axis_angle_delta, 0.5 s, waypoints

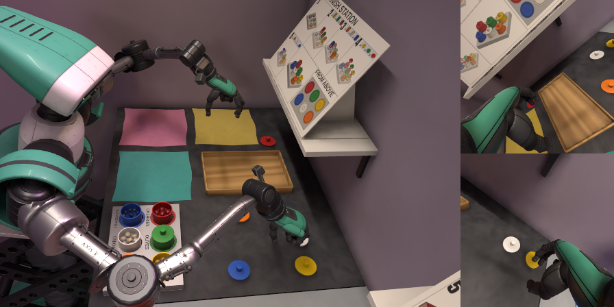R 672 -213 886, -1 0 -100, 100 -2 -1, 37, tips 15 21 124, 24 73 126, 6 73 126, -10 40 66, -22 39 60. L 536 196 1014, 0 1 -100, -100 0 0, 78, tips 15 0 124, 23 -94 125, 6 -93 125, -10 -40 66, -21 -39 60. Base. Camera 373 -819 1694, 15 76 -64, 99 -12 10

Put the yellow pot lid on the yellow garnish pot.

right position: 2.7 -1.0 -1.5; rotation: -0.04 -0.09 -0.99 2.7; gripper: 3.7; thumb: 0.0 0.1 0.0; index: 0.0 -0.1 0.0; middle: 0.0 -0.1 0.0; ring: 0.0 0.0 -0.1; little: 0.1 0.0 -0.1
left position: 7.3 2.7 -7.4; rotation: -0.07 -0.30 0.95 1.3; gripper: 6.3; thumb: 0.0 -0.9 0.0; index: 0.0 0.6 0.0; middle: 0.0 0.9 0.0; ring: 0.0 0.0 0.1; little: 0.1 0.0 0.0
